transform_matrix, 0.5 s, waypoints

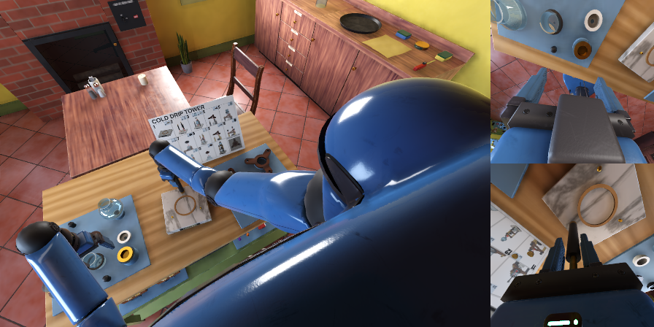R 630 -107 140, 2 0 -100, -69 72 -1, 32. L 502 244 222, 0 0 -100, 0 -100 0, 94. Base. Head -40 56. Camera 85 -45 964, 42 -36 -83, -64 -77 0
right matrix: -0.719 -0.694 0.015 0.630 -0.694 0.720 0.003 -0.107 -0.013 -0.009 -1.000 0.140; gripper: 0.032
left matrix: 1.000 0.000 0.002 0.502 0.000 -1.000 -0.001 0.244 0.002 0.001 -1.000 0.222; gripper: 0.094
base: 0.000 0.000 0.000
head: -0.696 0.984

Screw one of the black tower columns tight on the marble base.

right matrix: 0.292 -0.956 0.016 0.630 -0.956 -0.291 0.017 -0.107 -0.011 -0.020 -1.000 0.140
left matrix: 1.000 0.000 0.002 0.501 0.000 -1.000 -0.001 0.244 0.002 0.001 -1.000 0.222
